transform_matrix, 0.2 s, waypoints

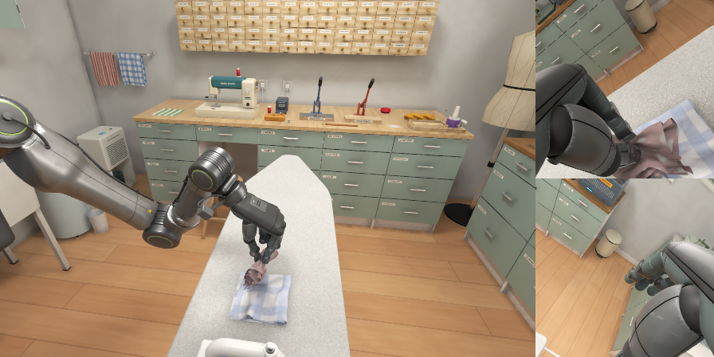R 709 44 1567, 0 0 -100, 100 0 0, 114, tips 18 -13 147, 25 124 148, 5 125 149, -15 125 145, -33 123 122. L 616 307 990, 0 0 -100, -100 -2 0, 0, tips 18 -43 149, 21 -60 149, 8 -53 74, -12 -51 67, -26 -50 61. Camera 686 -169 1469, -11 87 -48, 99 14 1
right matrix: -0.001 1.000 -0.003 0.709 1.000 0.001 -0.003 0.044 -0.003 -0.003 -1.000 1.567; gripper: 0.114; thumb: 0.018 -0.013 0.147; index: 0.025 0.124 0.148; middle: 0.005 0.125 0.149; ring: -0.015 0.125 0.145; little: -0.033 0.123 0.122
left matrix: 0.017 -1.000 0.000 0.616 -1.000 -0.017 -0.005 0.307 0.005 0.000 -1.000 0.990; gripper: 0.000; thumb: 0.018 -0.043 0.149; index: 0.021 -0.060 0.149; middle: 0.008 -0.053 0.074; ring: -0.012 -0.051 0.067; little: -0.026 -0.050 0.061

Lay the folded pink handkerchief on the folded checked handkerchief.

right matrix: -0.001 1.000 -0.001 0.709 1.000 0.001 -0.001 0.045 -0.001 -0.001 -1.000 1.567
left matrix: 0.017 -1.000 -0.015 0.615 -1.000 -0.017 -0.001 0.275 0.001 0.015 -1.000 0.987; thumb: 0.020 -0.062 0.144; index: 0.023 -0.044 0.143; little: -0.026 -0.049 0.061
